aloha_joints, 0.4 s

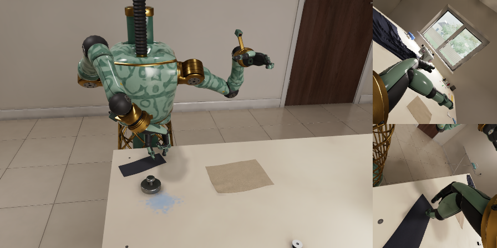R joints 133 -12 16 77 -137 58 58, 400 37 20, 15 7 -99, -40 92 1, 10, tips 12 23 105, 13 55 105, 5 36 63. L joints 143 134 100 143 90 55 -73, 289 330 261, 79 -60 12, -60 -80 2, 81, tips 13 10 103, 18 -89 104, 3 -89 105. Torso joints 481. Camera 1127 -3 505, -87 14 -47, 15 99 2
[2.491, 2.331, 1.743, 2.496, 1.565, 0.955, -1.273, 1.00, 0.013, 0.010, 0.103, 0.018, -0.089, 0.104, 0.003, -0.089, 0.105, 2.330, -0.217, 0.275, 1.337, -2.396, 1.005, 1.017, 0.13, 0.012, 0.023, 0.105, 0.013, 0.055, 0.105, 0.005, 0.036, 0.063, 0.481]

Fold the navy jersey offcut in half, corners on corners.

[2.490, 2.328, 1.737, 2.496, 1.560, 0.952, -1.270, 1.00, 0.013, 0.010, 0.103, 0.018, -0.089, 0.104, 0.003, -0.089, 0.105, 2.269, -0.242, 0.250, 1.278, -2.404, 1.029, 1.040, 0.13, 0.013, 0.023, 0.104, 0.013, 0.056, 0.105, 0.005, 0.036, 0.063, 0.481]
